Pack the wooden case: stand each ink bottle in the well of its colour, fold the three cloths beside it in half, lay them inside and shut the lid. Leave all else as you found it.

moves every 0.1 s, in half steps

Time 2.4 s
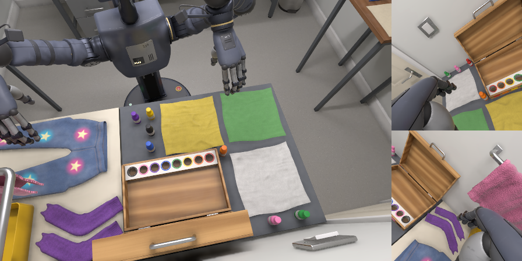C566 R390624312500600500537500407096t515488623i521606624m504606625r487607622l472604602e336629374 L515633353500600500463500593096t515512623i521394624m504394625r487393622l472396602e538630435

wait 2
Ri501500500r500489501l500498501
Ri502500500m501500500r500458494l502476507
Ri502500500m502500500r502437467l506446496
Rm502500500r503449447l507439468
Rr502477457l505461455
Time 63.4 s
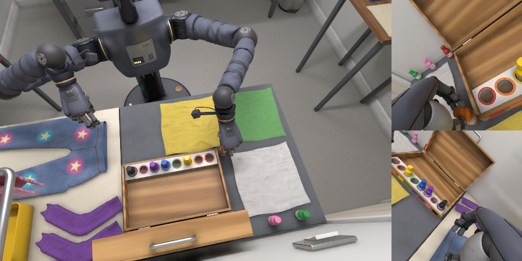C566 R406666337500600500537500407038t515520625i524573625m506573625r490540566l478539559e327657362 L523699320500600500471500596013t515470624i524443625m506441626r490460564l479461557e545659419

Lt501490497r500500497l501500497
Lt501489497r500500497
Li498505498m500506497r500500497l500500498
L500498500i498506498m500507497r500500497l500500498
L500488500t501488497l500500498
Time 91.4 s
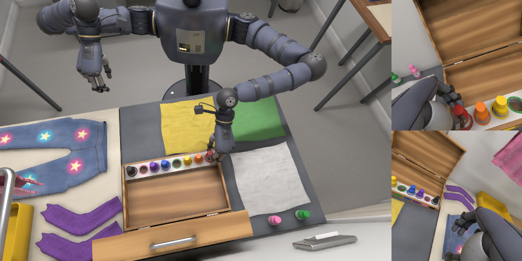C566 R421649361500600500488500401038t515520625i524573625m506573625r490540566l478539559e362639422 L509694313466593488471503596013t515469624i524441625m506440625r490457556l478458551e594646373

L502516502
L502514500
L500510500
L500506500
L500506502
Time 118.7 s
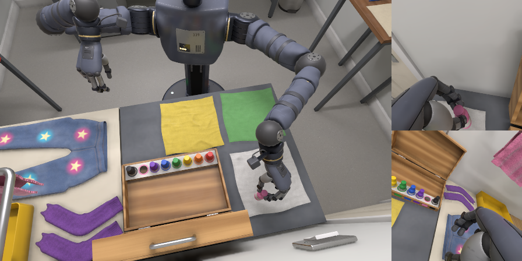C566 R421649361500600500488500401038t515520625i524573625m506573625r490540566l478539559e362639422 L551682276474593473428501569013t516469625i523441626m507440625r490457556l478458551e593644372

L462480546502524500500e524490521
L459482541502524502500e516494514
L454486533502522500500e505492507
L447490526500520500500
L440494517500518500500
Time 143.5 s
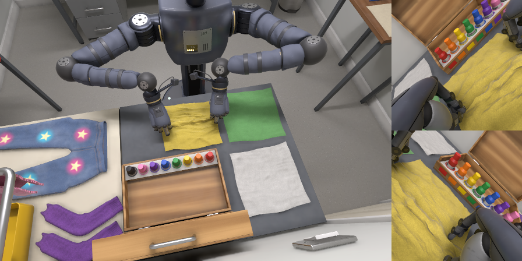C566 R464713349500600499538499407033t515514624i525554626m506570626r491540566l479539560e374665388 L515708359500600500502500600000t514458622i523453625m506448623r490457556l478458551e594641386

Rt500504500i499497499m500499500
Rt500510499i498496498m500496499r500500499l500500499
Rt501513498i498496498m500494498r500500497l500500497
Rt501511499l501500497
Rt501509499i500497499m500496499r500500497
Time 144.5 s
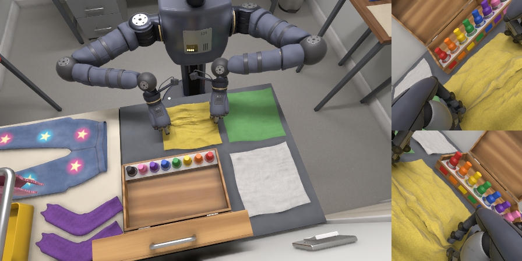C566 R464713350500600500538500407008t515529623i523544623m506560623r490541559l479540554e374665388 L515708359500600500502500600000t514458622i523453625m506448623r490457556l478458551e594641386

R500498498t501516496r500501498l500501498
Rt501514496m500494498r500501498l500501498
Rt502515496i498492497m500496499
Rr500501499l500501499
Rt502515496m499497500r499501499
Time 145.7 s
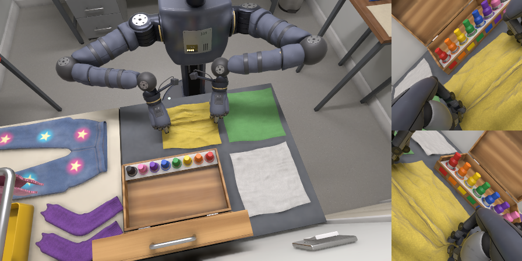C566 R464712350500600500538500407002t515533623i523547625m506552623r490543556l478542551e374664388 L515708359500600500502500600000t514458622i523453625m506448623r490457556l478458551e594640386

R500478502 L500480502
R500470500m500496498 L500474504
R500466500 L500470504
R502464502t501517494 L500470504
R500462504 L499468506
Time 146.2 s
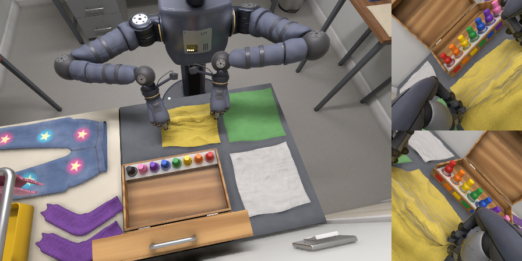C566 R464704350500600500538500407001t515533624i523547625m506551622r490543556l478542551e374662388 L514700360500600500502500600000t514458622i523453625m506448623r490457556l478458551e595637388

R500462504 L499468508
R500464504 L499468508
R499464506 L499470510
R499464508 L499470512e499476510
R499464510 L499468512
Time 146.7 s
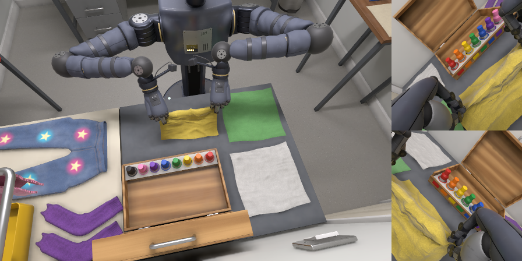C566 R463695351500600500538500407001t515533624i523547625m506551622r490543556l478542551e374658388 L514693362500600500502500600000t514458622i523453625m506448624r490457556l478458551e595632390

R499464510 L497470512
R497464510 L497470512
R497464510e497478506 L499470512
R499468512 L499472512
R499472512 L499476510
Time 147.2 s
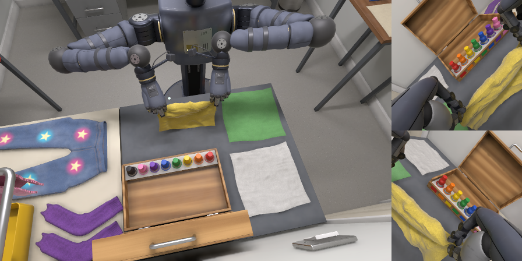C566 R463684355500600500538500407001t515533624i523547625m506551622r490543556l478542551e374653388 L513684365500600500502500600000t514458622i523453625m506448624r490457556l478458551e595627393

R499476508 L499480508
R500484504 L497484506
R500490504 L500490504
R500494502 L500496502
hold
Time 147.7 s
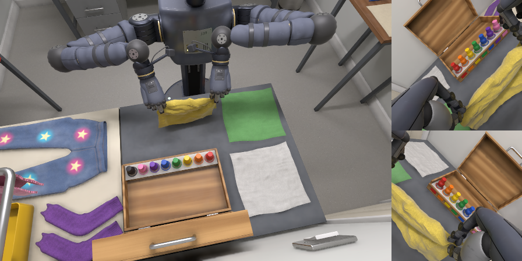C566 R463681356500600500538500407001t515533624i523547625m506551622r490543556l478542551e375651389 L513681367500600500502500600000t514458622i523453625m506448624r490457556l478458551e595625394

hold
hold
hold
hold
hold
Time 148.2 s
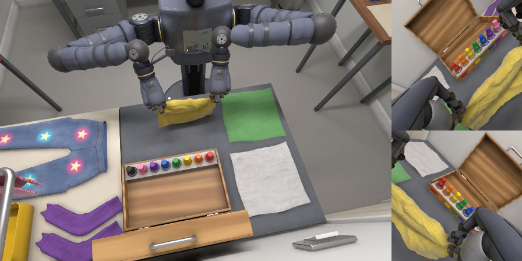C566 R463681356500600500538500407001t515533624i523547625m506551622r490543556l478542551e375651388 L513681367500600500502500600000t514458622i523453625m506448624r490457556l478458551e595625394

hold
hold
hold
R500500504502500500500 L500502502502500500500
R499502508504500500500 L499502506504500498500
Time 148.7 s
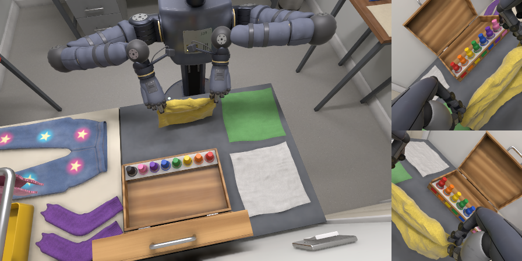C566 R463681356500600501538501407001t515533624i523547625m506551622r490543556l478542551e375651388 L513681367500600501502499600000t514458622i523453625m506448624r490457556l478458551e595625394

R496504514506500503500 L497504512508500499500
R496506518507500505500 L496504516510500499500
R496506520509500505500 L498506518510500499500
R498506520510498503500 L498506518510500501500
R497506522512498503500 L496506518510500501500
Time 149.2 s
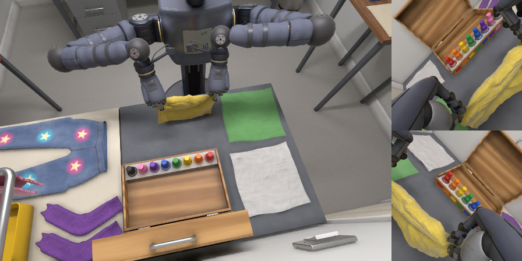C566 R462683361497600509538509408001t515533624i523547625m506551622r490543556l478542551e375651388 L512683372500600510502490599000t514458622i523453625m506448624r490457556l478458551e594626393

R497506522511500505500 L496506518510500499500
R498508518509500505500 L496508516510500499500
R498512514508500503500 L499512512510500499500
R499516506 L500518504
R500520498 L500520496e500504498
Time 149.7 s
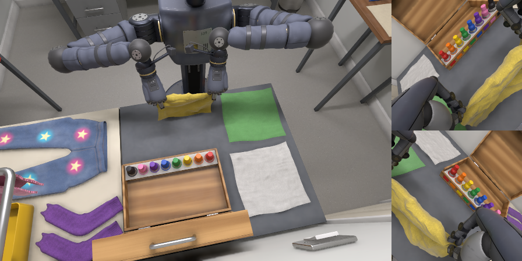C566 R461686365494599516538517409001t515533624i523547625m506551622r490543556l478542551e375651387 L512686375501599517502483598000t514458622i523453625m506448624r490457556l478458551e593627391

R501518488 L503518488
R502514480498500500500 L504514480498500500500
R505510476496500500500 L505510476496500502500
R505508474494500497500 L505506474494500501500
R505506474494500497500 L505506474494500499500
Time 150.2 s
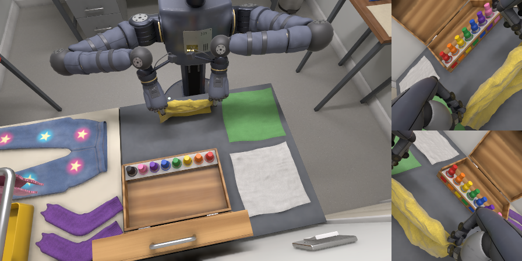C566 R462689359495599513538514409001t515533624i523547625m506551622r490543556l478542551e376653386 L513689369500599514502486599000t514458622i523453625m506448624r490457556l478458551e594629391

R503508474494500497500 L505508474494500499500
R505508474494500497500 L505508474494500501500
R505508474494500497500 L507508475494500501500
R505508474494500497500 L507510475494500499500
R505510474494500499500 L505510474494500499500
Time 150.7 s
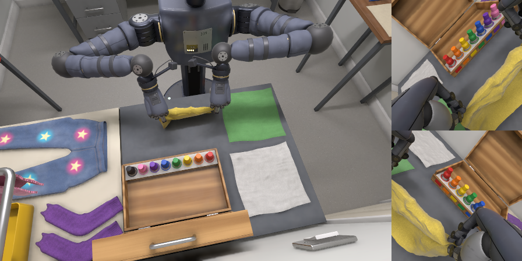C566 R463692352497600508538508408001t515533624i523547625m506551622r490543556l478542551e376656386 L514692361500600509503491600000t514458622i523453625m506448624r490457556l478458551e595632390

R503512474494500499500e500500498 L503510474494500499500
R505512476494500497500 L505512476494500501500
R505512476 L505512476494500501500
R505514478496500498500 L507512477494500499500
R505514476494500497500 L505514476494500499500
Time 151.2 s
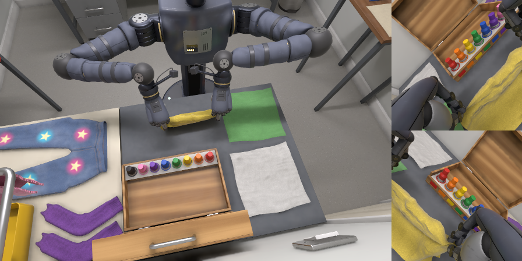C566 R465695345499600504539504408001t515533624i523547625m506551622r490543556l478542551e377657385 L516695354500600504503496600000t514458622i523453625m506448624r490457556l478458551e596635389

R503514476492500497500 L505516478494500501500
R503514478494500497500 L505516478494500501500
R505514478494500497500 L505516478494500499500e498504498
R505516478494500497500 L505516478494500499500
R504518480494500497500 L502516480494500501500
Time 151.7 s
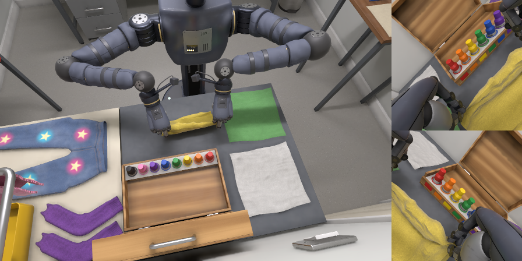C566 R466700339501600498538498408001t515533624i523547625m506551622r490543556l478542551e378660384 L517700348500600498503502600000t514458622i523453625m506448624r490457556l478458551e596637389

R504518480494500499500 L504518480494500501500
R504518480494500499500 L504518480494500499500
R502520480494500497500 L504520480494500499500
R502520482494500497500 L502520482494500501500
R502522484494500497500 L504520484492500501500
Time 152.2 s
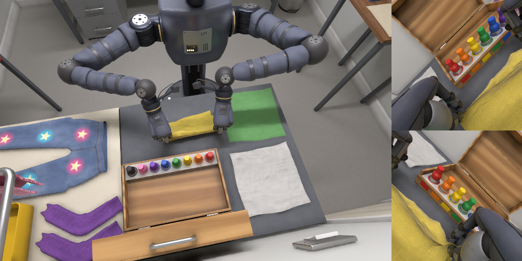C566 R467705333503600493539492408001t515533624i523547625m506551622r490543556l478542551e378663383 L518705343500600492503508600000t514458622i523453625m506448624r490457556l478458551e597642387

R504520486492500497500 L504520486492500499500
R502520486494500497500 L503522488494500499500
R501518488494500497500 L501518488494500501500
R501516490 L501516490
R501512492496500498500 L503514492496500500500
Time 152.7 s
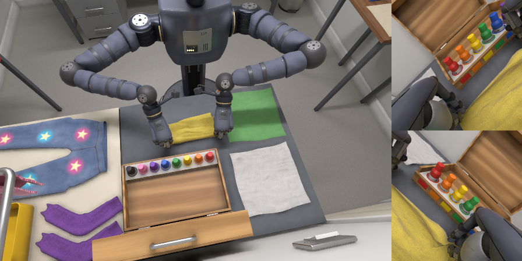C566 R467710330505599488538487409001t515533623i523547625m506551622r490543556l478542551e378666383 L518710339499599487503513599000t514458622i523453625m506448624r490457556l478458551e597646386

R501510494 L503510494
R500506498498502500500 L500506498
hold
hold
hold
R500500498498498500500 Lt502494498i499503499m500501499r500500501l500500501
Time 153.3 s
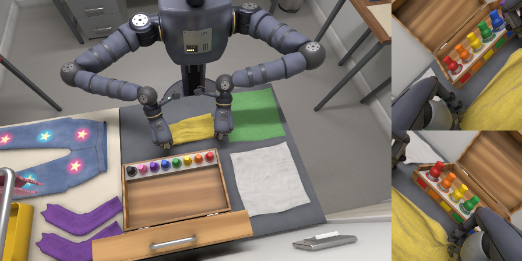C566 R467711329505599487538486408001t515533623i523547625m506551622r490543556l478542551e378667383 L518711339500599486503514599000t514459622i523453624m506448624r490457556l478458551e597647386

R500500498496498498500 Lt502505501i501492502m500492501r500500503l501502502
R498500496492500497500 Lt501517502i502480502m500483502r500502508l501503507
R499498494490500497500 Lt501520502i501476501m500482502r500501506l501502507
R499498494491500495500 Li500482500m500487501r500501503
R498498496489500495500 Li500489499r500500502l500500502
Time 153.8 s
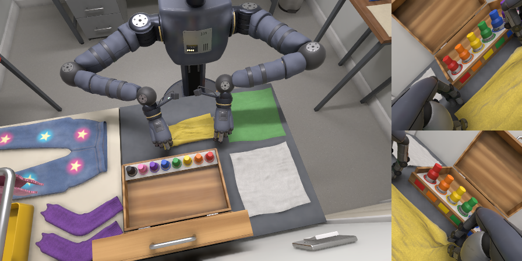C566 R467711328508598481538480410001t515533623i523547625m506551622r490543556l478542551e377668385 L518711339500599486503514599027t515475624i524434626m506431626r490459563l479461558e597647386

R498498496489500495500e493498509 Ll500500502
R499496494489500495500 Li500498499r500500502
R499496494488500497500
R499498494490500497500 Lr500501501
R499500494491500495500t502517494 Lr500501501
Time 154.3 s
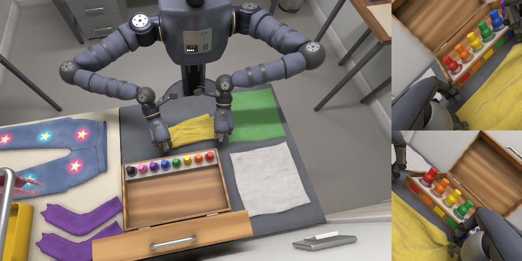C566 R467710326512595471537468413001t515533623i523547625m506551622r490543556l478542551e375669387 L518711339500599486503514599037t515479624i524427625m506427626r490459565l478461560e597647386

R498500496491500495500
R498498498
R500498498496500500500
hold
R500500500
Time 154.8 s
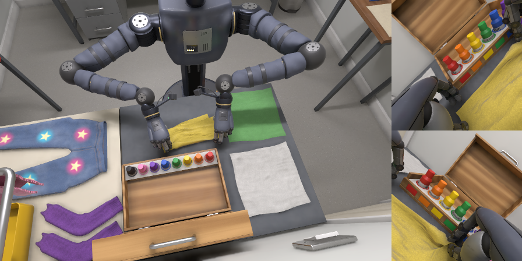C566 R467710325514593466536463414001t515533623i523547625m506551622r490543556l478542551e374670388 L518711339500599486503514599037t515479624i524427625m506427626r490460566l479461560e597647386

hold
L500500500
hold
L500494500e502488502
L500484500
L500474502
L499470506504500500500
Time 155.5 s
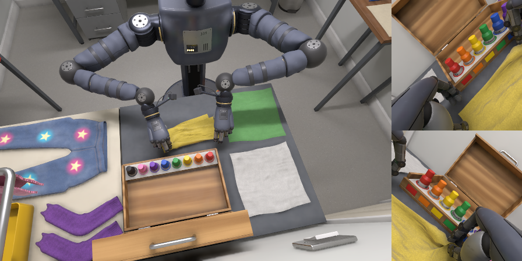C566 R467710325514593466536463414001t515533623i523547625m506551622r490543556l478542551e374670388 L518708339500599486503514599037t515479624i524427625m506427626r490460566l479461560e597644387

L499478510508500501500
L498488516512498499500
L498496520514500500500
L497502524516500500500
L499504526518500500500
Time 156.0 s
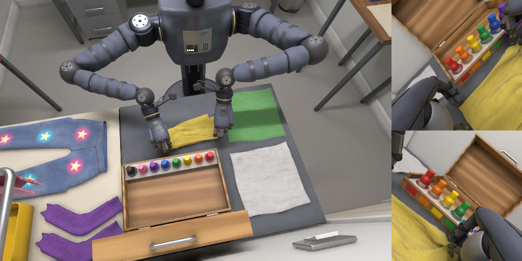C566 R467710325514593466536463414001t515533623i523547625m506551622r490543556l478542551e374670388 L518705344500600498502502600037t515479624i524427625m506427626r490460566l479461560e597642387

L497504526520500500500
L497506524518500498500
L497508524518500498500
L497506524516500500500e496494500
L497504522514500500500
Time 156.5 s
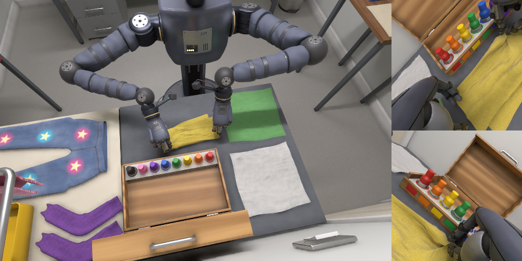C566 R467710325514593466536463414001t515533623i523547625m506551622r490543556l478542551e374670388 L517707351500599514502485599037t515479624i524427625m506427626r490460566l479461560e596641387

L498502516512500499500
L499502510508500501500
L500502504504500500500
hold
hold
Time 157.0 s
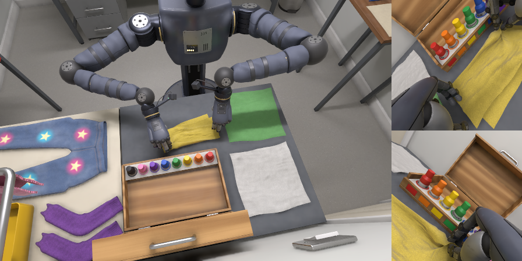C566 R467710325514593466536463414001t515533623i523547625m506551622r490543556l478542551e374670388 L517707354500598521502479598037t515479624i524427625m506427626r490460566l479461560e596641387

L498498502496500500500
L498498502490500501500
L496500503484500500500
L495500505480500500500
L493500505478500501500
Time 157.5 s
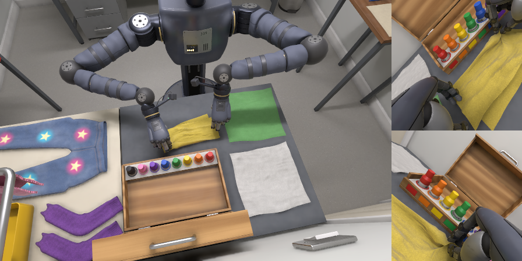C566 R467710325514593466536463414001t515533623i523547625m506551622r490543556l478542551e374670388 L516707354500599510502490599037t515479624i524427625m506427626r490460566l479461560e595641387

L493502505478500501500
L493502505478500499500
L493500505478500499500
L493502505480500502500
L496506503482500502500e491504493
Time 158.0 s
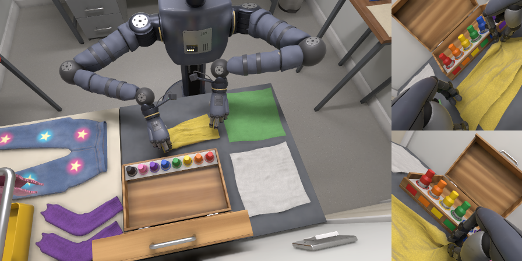C566 R467710325514593466536463414001t515533623i523547625m506551622r490543556l478542551e374670388 L514708355499599489502511599037t515479624i524427625m506427626r490460566l479461560e594642385

L498512502486500500500
L498520502
L498522500498500500500
L500516500
hold
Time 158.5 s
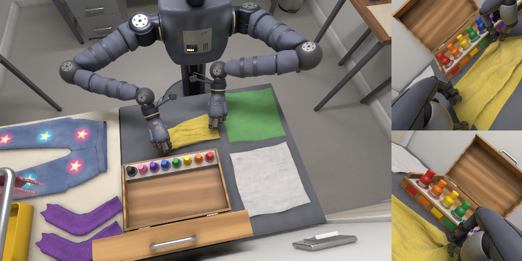C566 R467710325514593466536463414001t515533623i523547625m506551622r490543556l478542551e374670388 L514712355499599483502517598037t515479624i524427625m506427626r490460566l479461560e592645384

hold
hold
L500502500t500501500
L498502502
L496502503t500502500
L493502505t501502501
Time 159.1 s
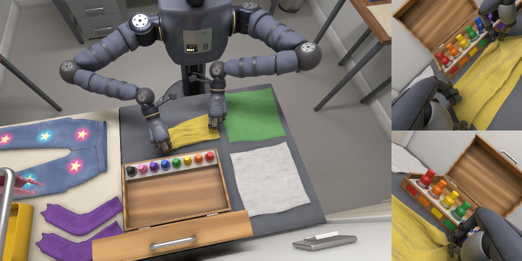C566 R467710325514593466536463414001t515533623i523547625m506551622r490543556l478542551e374670388 L513712355499599483502517599036t514478624i524427625m506427626r490460566l479461560e592645383

L491502507t502503501
R500500500 L491502507
L491502507t503504501
L491502509t503505501
L491502509
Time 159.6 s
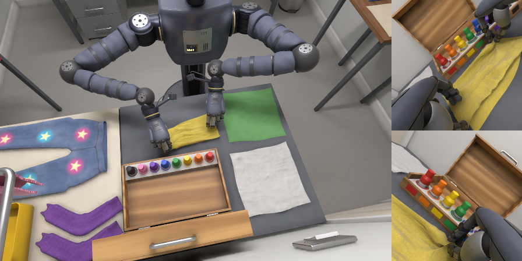C566 R467710325514593466536463414001t515533623i523547625m506551622r490543556l478542551e374670388 L511712357499599483502517598035t514478624i524427625m506427626r490460566l479461560e589645382

L491502509
L489502507t503505501
L489502507t504506500
L491502507e486494496
L493502507
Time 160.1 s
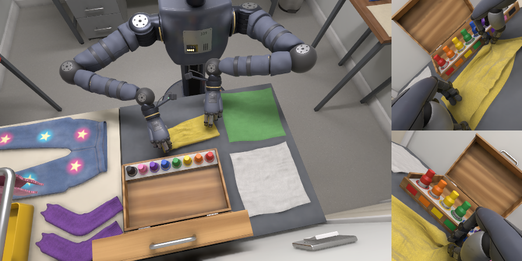C566 R467710325514593466536463414001t515533623i523547625m506551622r490543556l478542551e374670388 L509712358499599483502517598037t515480624i524427625m506427626r490460566l479461560e587644381

L495502505
L496502503
L498502504
hold
Lt502503501
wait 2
Rt501511497i499498499m500502501r500499502l501499501 L498498502
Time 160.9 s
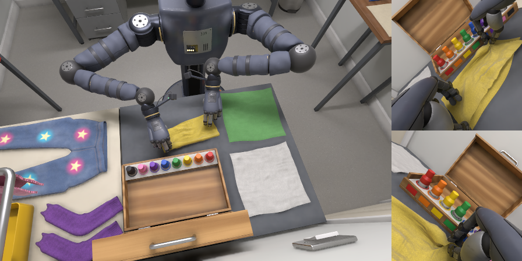C566 R467710325514593466536463414001t515533623i523547625m506551622r490543556l478542551e374670388 L508712359499599483502517598038t516480624i524427625m506427626r490460566l479461560e586644381

Rt500499499i501512501m500512502r500498507l501497503 L498494500
Rt500491501i501520501m500517503r500498506l501498507 L500488500t501502501
Rt500488502i501519501m500516502 L500484500t499499500
Ri500514500m500509501r500500502l500500504 L500482500t498497499
Rt500496500i500505499m500503500r500500502 L500482500t498497499
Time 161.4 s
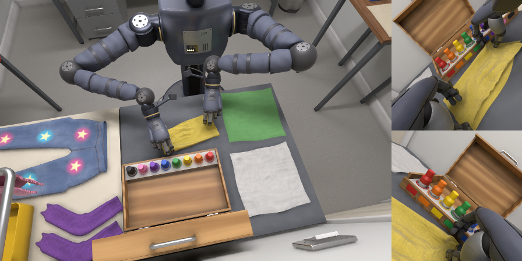C566 R467710325514593466536463414030t515524625i524568626m506570625r490541562l479539558e374670388 L508709359499599483502517599039t516481625i524427625m506427626r490460566l479461560e586642381

Rl500500502 L500482500
Rr500500502l500500501 L502484500
Rr500500502 L502488500
L500490500
hold
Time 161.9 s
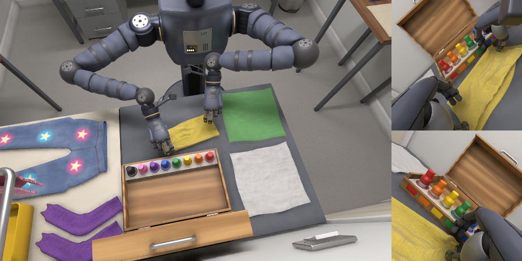C566 R467710325514593466536463414031t515523624i524570625m506570625r490541565l479539559e374670388 L508705359499599483502517598038t515480624i524427625m506427626r490460566l479461560e587640382

hold
hold
R500488504t500491500i500510500m500509500 L512498501t500508500i500491500m500491500
R499474506t500487500i500513500m500513500 L524496505502500500500t500510500i500490500m500490500
R505460511 L539490507506500499500t500508500e543490527
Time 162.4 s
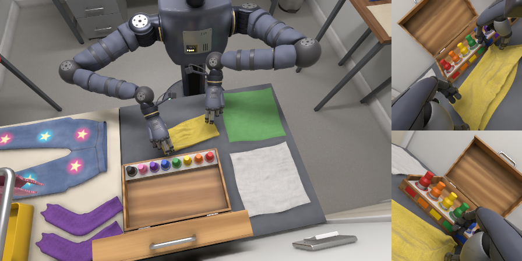C566 R467707325514593466536463414046t515517624i524578625m506578625r490541566l479539559e374669389 L511704359499599484502516599050t515485624i524420625m506420626r490460566l479461560e590640384

R512456518502500500500 L551488508508500499500e556486539
R525462523504500500500 L559486509510500499500
R539472527506500503500 L563486510510500499500
R553488531507500505500 L565486510510500501500
R560498533509500505500 L563486510510500501500
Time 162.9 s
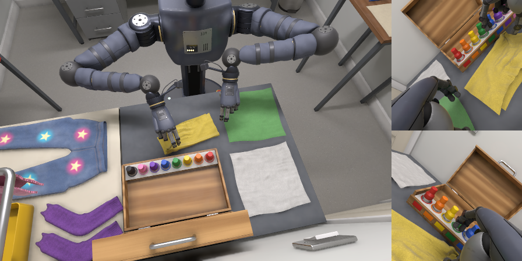C566 R475699332513594469536467413057t515510624i524582625m506583625r490541566l479539559e380666382 L526701362500600492502508600057t515489624i524417625m506417626r490460566l479461560e607639397

R564502536512500503500e561488443 L563486510508500499500
R564500534510500503500e563488445 L563488510508500499500
R564502534509500505500 L565492510508500499500
R564502536511500505500 L565496510506500499500
R564502536512500503500 L563500510e542518570
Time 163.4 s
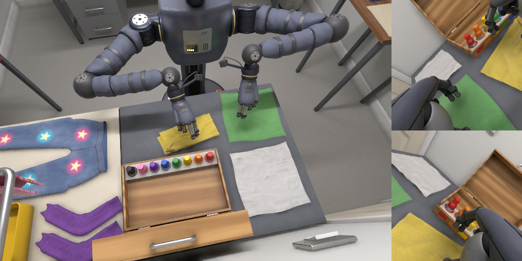C566 R491700341509597478538476410057t515510624i524582625m506583625r490541566l479539559e398664367 L542698365500600499503501600057t515489624i524417625m506417626r490460566l479461560e622642415

R564502534510500503500 L563502510e540520573
R564502534509500505500 L563504510
R564502536509500505500 L565506510
R566502534510500503500e584492474 L565506510
R564502534510500503500e583490480 L565506510
